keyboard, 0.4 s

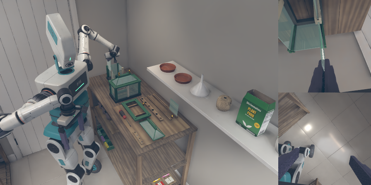R -332 817 797, 0 100 0, -32 0 -95, 128. L -297 919 1926, -36 67 65, -87 0 -49, 2. Base. Camera 1159, 0 56 83, 100 0 0

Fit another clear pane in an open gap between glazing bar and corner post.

L> f47 s1 x2
